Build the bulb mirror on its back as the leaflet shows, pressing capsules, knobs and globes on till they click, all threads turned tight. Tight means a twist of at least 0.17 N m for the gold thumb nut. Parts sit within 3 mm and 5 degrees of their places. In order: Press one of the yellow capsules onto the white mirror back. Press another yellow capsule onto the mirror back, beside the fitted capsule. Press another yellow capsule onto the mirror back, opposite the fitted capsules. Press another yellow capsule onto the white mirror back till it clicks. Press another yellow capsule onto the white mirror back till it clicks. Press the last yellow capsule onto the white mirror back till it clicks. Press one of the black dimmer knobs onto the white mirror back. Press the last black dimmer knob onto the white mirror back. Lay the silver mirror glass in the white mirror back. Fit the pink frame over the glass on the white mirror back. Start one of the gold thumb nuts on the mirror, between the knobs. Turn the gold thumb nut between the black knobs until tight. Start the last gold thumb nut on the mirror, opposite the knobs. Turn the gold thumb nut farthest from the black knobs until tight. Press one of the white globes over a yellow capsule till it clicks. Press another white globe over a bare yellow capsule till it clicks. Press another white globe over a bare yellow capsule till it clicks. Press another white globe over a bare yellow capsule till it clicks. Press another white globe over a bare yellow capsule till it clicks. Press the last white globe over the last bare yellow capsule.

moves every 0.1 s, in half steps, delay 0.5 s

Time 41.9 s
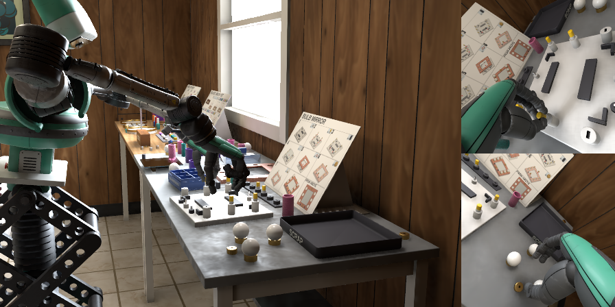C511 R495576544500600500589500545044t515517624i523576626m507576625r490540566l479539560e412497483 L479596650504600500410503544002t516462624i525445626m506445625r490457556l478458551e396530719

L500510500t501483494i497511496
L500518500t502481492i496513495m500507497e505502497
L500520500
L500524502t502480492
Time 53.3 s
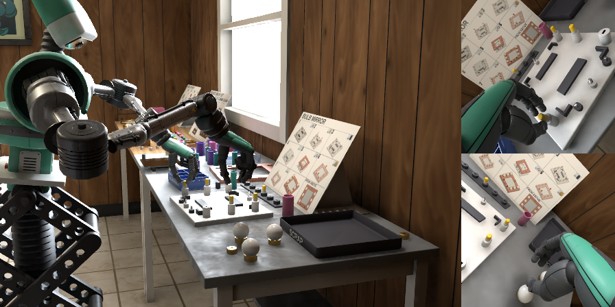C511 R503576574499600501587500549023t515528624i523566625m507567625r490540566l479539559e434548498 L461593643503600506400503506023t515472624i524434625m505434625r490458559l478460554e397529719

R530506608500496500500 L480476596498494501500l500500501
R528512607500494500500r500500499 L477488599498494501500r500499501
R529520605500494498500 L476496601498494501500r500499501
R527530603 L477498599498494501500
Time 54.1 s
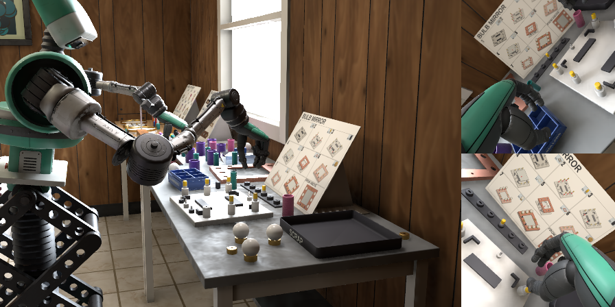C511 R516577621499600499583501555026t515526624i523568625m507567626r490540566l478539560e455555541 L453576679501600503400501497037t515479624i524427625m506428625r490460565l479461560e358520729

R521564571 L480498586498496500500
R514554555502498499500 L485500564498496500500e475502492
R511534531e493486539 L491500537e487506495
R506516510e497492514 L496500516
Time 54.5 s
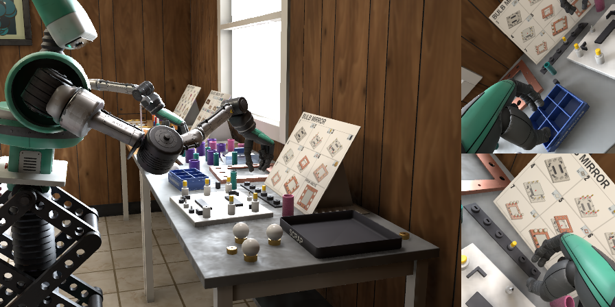C511 R522586642499600499582501558026t515526624i523568625m507567626r490540566l478539560e456553562 L448576700500600501400500492037t515479624i524427625m506428625r490460566l479461560e342519727

R504502499 L500496502
hold
hold
hold
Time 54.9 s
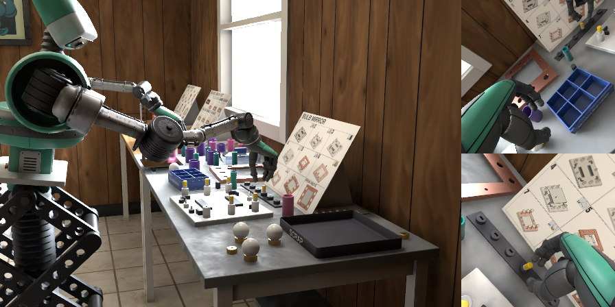C511 R525598656499600499580501560026t515526624i523568625m507567626r490540566l478539560e454549576 L444577717500600500401500489037t515479624i524427625m506428625r490460566l479461560e336519725

hold
R502500499
hold
hold
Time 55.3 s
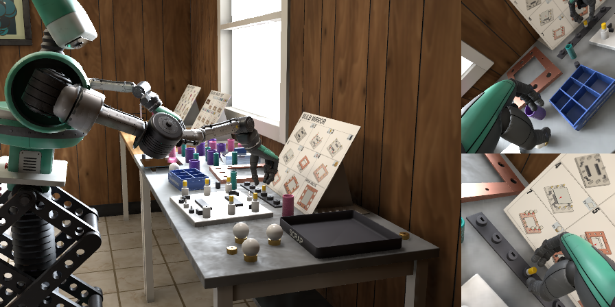C511 R526599657500600500580500560026t515526624i523568625m507567626r490540566l478539560e453549576 L444576717500600500401500489037t515479624i524427625m506428625r490460566l479461560e335518725

hold
R504508499t500503500i500497500m500495499
R509518498t500504500i500496500m500494499
R506520499i500495500m500494500e501492504
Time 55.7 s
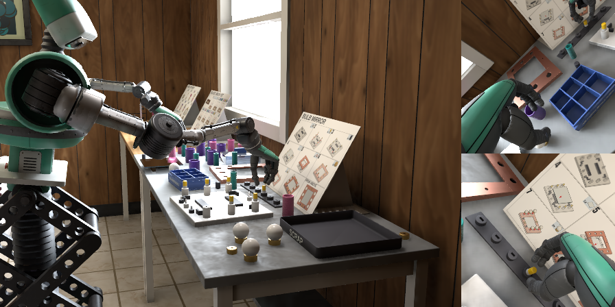C511 R526599656500600500580500560026t515526624i523568625m507567626r490540566l478539560e453549577 L444576717500600500401500489037t515479624i524427625m506428625r490460566l479461560e335518725

R502518500500500498500t500504500i500495500m500496500e502494500
R502510499i500495500m500495500e502496499
Rt500503500i500495500m500495500e502496499
Rt499503500i500495500m500495500
Rt499504500i500495500m500495500
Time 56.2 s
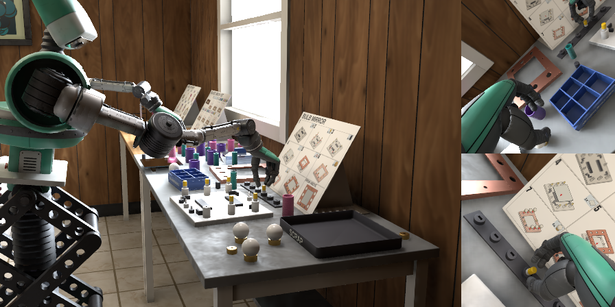C511 R527602656499600500580500560019t515529624i523564625m507562625r490540566l478539560e453548578 L444576717500600500401500489037t515479624i524427625m506428625r490460566l479461560e336518725

Rt500504500i500495500m500495500
Rt500501500i500499500m500499500
R498494500t501506498i499497498m499498498r500500499l501500499
R498486500t501512496i499495498m499495497r500500497l501500497
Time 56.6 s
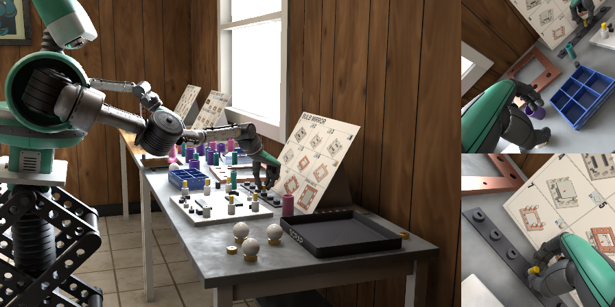C511 R528604656500600500580500560009t515533624i524558625m507556625r490540566l478539560e454547578 L444576717500600500401500489037t515479624i524427625m506428625r490460566l479461560e336518725

R500474500t502514495i499493497m499494496e508488492
R500466498t501513496r500500497l501500497
R500474498i498491497m500494498r500500497l501500497
R500490500t500507498i498492497m500499500
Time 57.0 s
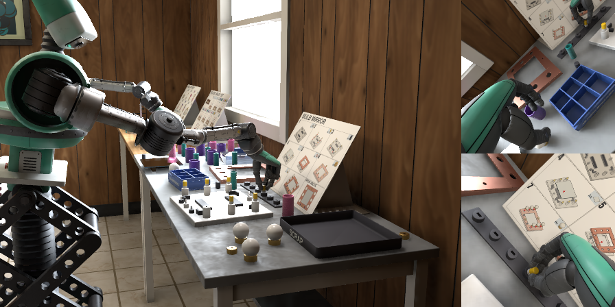C511 R528603656500600500580500560006t515533625i524556626m507554626r490540566l478539560e454547577 L444576717500600500401500489037t515479624i524427625m506428625r490460566l479461560e336518725

Rr500500497l500500498
Rt501507498l500500498
Rr500501497l500500498
hold
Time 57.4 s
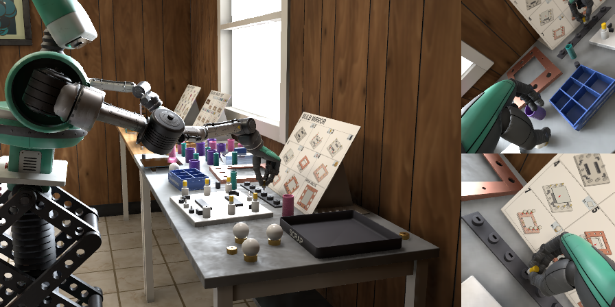C511 R528598656500600500580499560001t515537623i525556626m506551623r490540562l479539556e455545575 L444576717500600500401500489037t515479624i524427625m506428625r490460566l479461560e336518725

R498498500l500501499
hold
R498498500r500501499l500501499
hold
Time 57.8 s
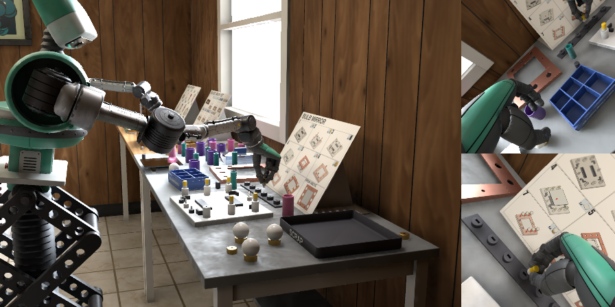C511 R528598656500600500580500560002t515537624i525556625m506551624r490540559l479539554e455545576 L444576717500600500401500489037t515479624i524427625m506428625r490460566l479461560e336518725

Ri497492497m501500500r499501499l500501499
hold
R494490488
R482474471m500501501r500502499l500501500
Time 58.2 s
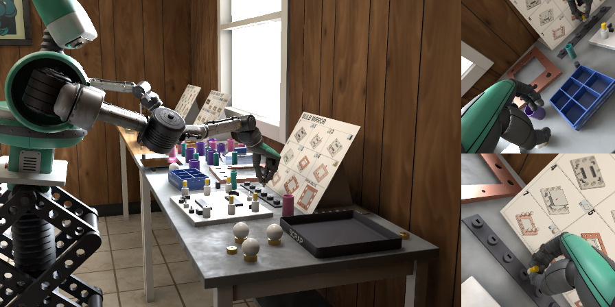C511 R527597656500600500580500560002t515537624i525556625m506551624r490541557l478540552e455545575 L444576717500600500401500489037t515479624i524427625m506428625r490460566l479461560e336518725

R469462450
R455456430t501510497i498490497m500500501
R444464415t501512496i498489496m500499500
R439478410500498502500
R439490410i497489495e486514392
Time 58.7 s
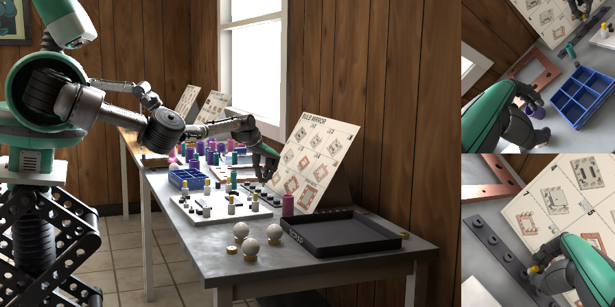C511 R526596655500600500580500560002t515536624i524556626m506551624r490542556l478541551e456547570 L444576718500600500401500489037t515479624i524427625m506428625r490460566l479461560e336518725

R439496410
R437500407498500501500
R437500407
R439500408
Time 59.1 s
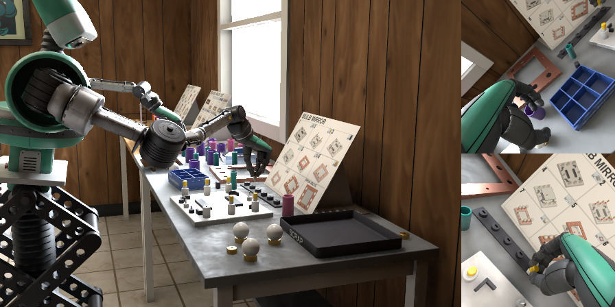C511 R516588640501600501580499560001t515537624i525556626m506551625r490543556l478542551e457553547 L444576717500600500401500489037t515479624i524427625m506428625r490460566l479461560e336518725

R437500409
R437500409
R439502410e447456403
R446508422498498501500
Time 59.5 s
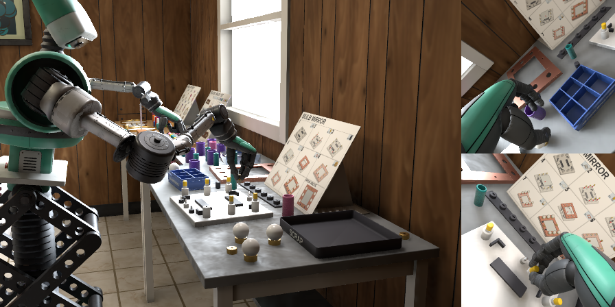C511 R502588620501600501580499560001t515537624i524556625m506551624r490543556l478542551e451554525 L444576717500600500401500489037t515479624i524427625m506428625r490460566l479461560e336518725

R460516441
R478518464
R491510486t502510497m500501500
R499502498500500502500t501507498i498491497
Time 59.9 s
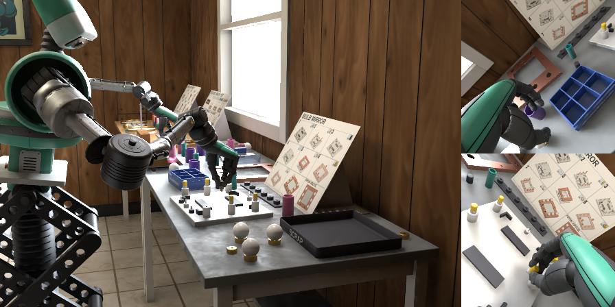C511 R489588601501600500580499560001t515537624i524556625m506551624r490543556l478542551e440549504 L444576717500600500401500489037t515479624i524427625m506428625r490460566l479461560e336518725

hold
hold
hold
R502512500
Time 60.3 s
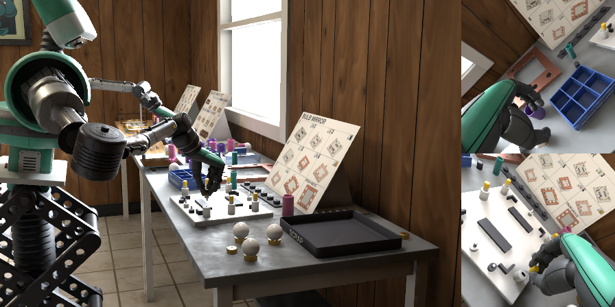C511 R481591590500600500579500561001t515537624i524556625m506551624r490543556l478542551e433543495 L444576717500600500401500489037t515479624i524427625m506428625r490460566l479461560e336518725

R503522503501498502500
R501524504
R500518502
R498510500
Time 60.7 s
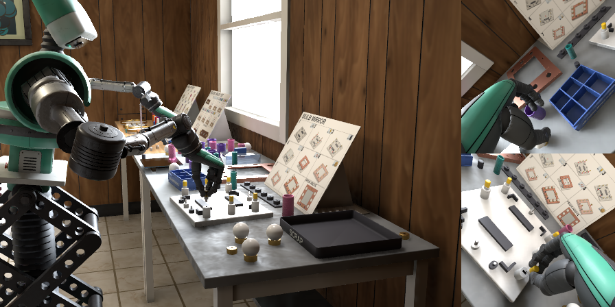C511 R481591590500600500579501561002t515537624i525556626m506551624r490543556l478542551e434543495 L444576717500600500401500489037t515479624i524427625m506428625r490460566l479461560e336518725

Rt502508497i497490496
hold
hold
R500510498t502511497i497489496m500499501
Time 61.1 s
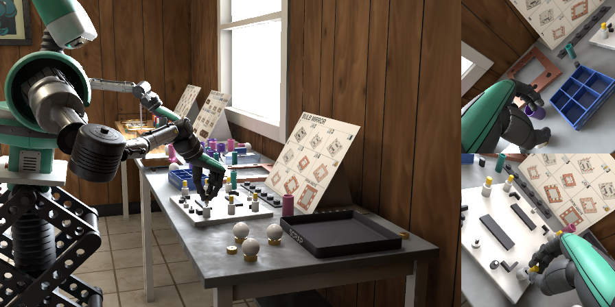C511 R482595591498600500578501562002t515537624i525556626m506551624r490543556l478542551e433545496 L444576717500600500401500489037t515479624i524427625m506428625r490460566l479461560e336518725

R500520498t502512496m500499500
R500522500
R500526498t502514495i498488495
R500530498t502516494i497487494
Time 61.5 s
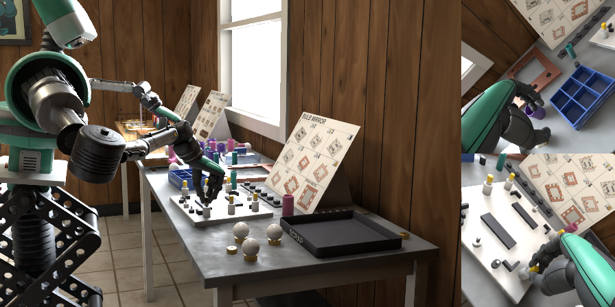C511 R482596591498600500578501562002t515537623i524556626m506551624r490543556l478542551e433545496 L444576717500600500401500489037t515479624i524427625m506428625r490460566l479461560e336518725

R499528498t502518493i498490496m500495497
hold
R499524496
R499514498
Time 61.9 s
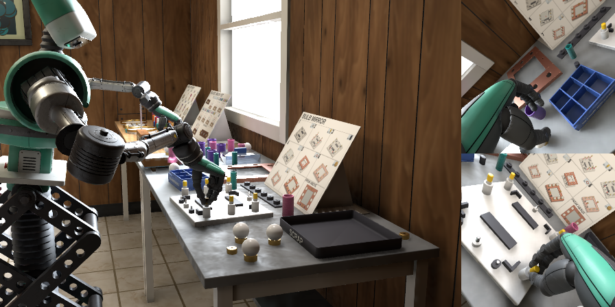C511 R482597591500600501578500562001t515536624i523555626m506549623r490543556l478542551e433546496 L443576717501600500401501489037t515479624i524427625m506428625r490460566l479461560e336518725

R499504498
R500496498
R500492500
R500492500
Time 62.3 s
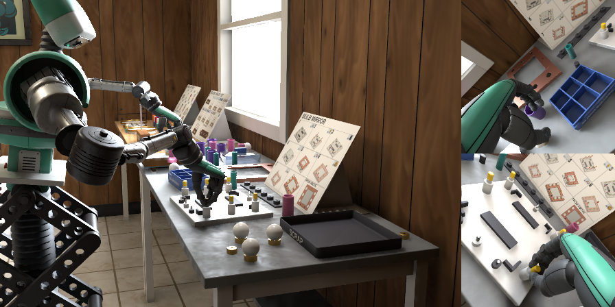C511 R482598591500600501578499562000t515536623i524554625m506549622r490543556l478542551e433546496 L443576717501600500401501489037t515479624i524427625m506428625r490460566l479461560e336518725

R500492500
Rt502517494i497488495m499495498
hold
Rt501513496i497491497m500496499 L502500499500498500500t500497500i500502500m500502500
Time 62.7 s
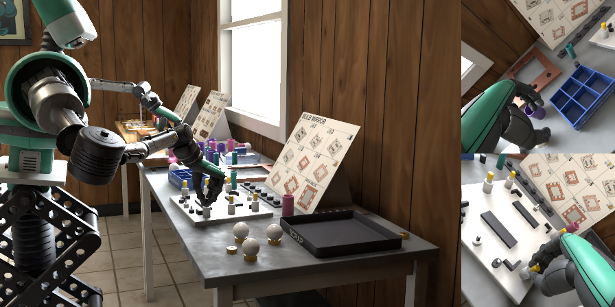C511 R482597591498600500578501562000t515537623i525556625m506549623r490543556l478542551e433546496 L444576717500600500401500489037t515479624i524427625m506428625r490460566l479461560e336518725

R500498500t501504499i499497499m500501500 L517500488500490502500t500496500i500501500m500501500
R500502500t500499500i500501500m500502500 L534500477500480502500t501490498i499504499m500504499r500500498l500500498
R500498500i500501500m500503500 L551500465500470500500t500498500i500501500m500501500r499500500l501500500
R500492500t500498499i500502499m501504500 L561500459500464500500t500502500i500501500r500500501
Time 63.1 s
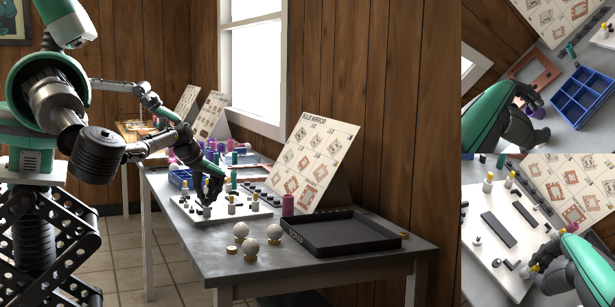C511 R482597591498600500579501562000t515538623i525556626m505547622r490543556l478542551e433546496 L444576717500600500401500489037t515479624i524427625m506428625r490460566l479461560e336518725

R500478502t500498500i500502500m501504501 L566500456500460500500l500500501
R499462496t500494500i500506500m501510501r500499501l500499501 L566500456502460500500
R507448471500504500500t500489501i499511500m500519502r500499502l500500503 L563502457502460500500
R516440440500510500500t500484501i499514500m500522502r500498506l500499504 L561508459500462498500e605504490
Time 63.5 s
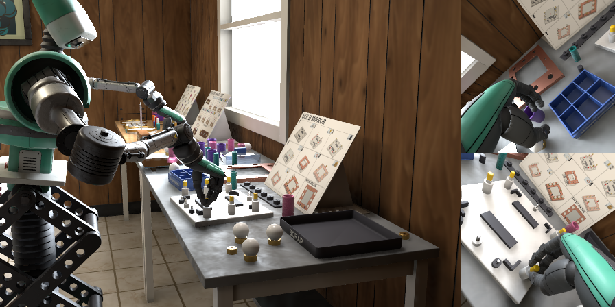C511 R482597591499600500578501562002t515536624i525558626m505548622r490543556l478542551e433546496 L450576713500600499403500476026t515472624i524430625m506430625r490460565l479461559e344519728

R520434423500512500500t500487500i499512499r500499504l501498506 L557522460500462498500e601504482
R522436413500512500500t500493500i499507500m500508501r500497504 L552534463500460500500
R526450405500512500500r500498504l501500502 L549546466500460500500
R528472398500512500500m500501500l500500502 L547552468500462500500
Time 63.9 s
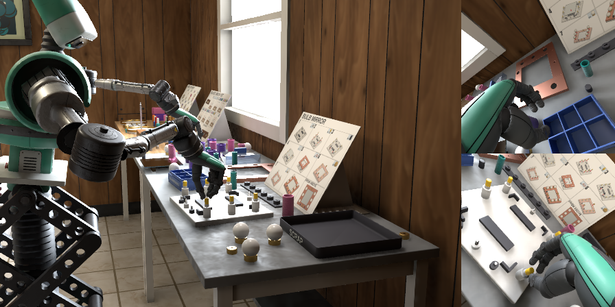C511 R483589588499600500579501561017t515530624i525564626m507560624r490542557l478541552e433542494 L465577704499600500414499448031t515476624i524430625m506430625r490460566l479461560e367521729

R529488394500512498500 L547554468500462500500
R529496394500512498500r500501501 L546552470500462500500
R525498411498510500500r500501501l501499501 L537544474500468500500
R519498435498506500500r500501501e474474496 L527534480500476500500
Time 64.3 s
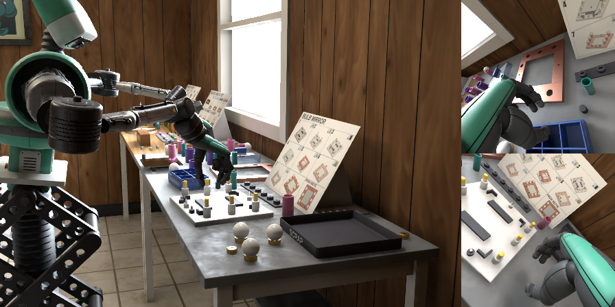C511 R488577570499600500585500553043t515518624i524576626m506576625r490539563l478540558e423524484 L476584696500600500433500426031t515476624i524430625m506430625r490460566l479461560e388523724

R508500465 L515520489502486500500e526506477
R502500490500502500500 L505506497
L502496500500500498500
hold
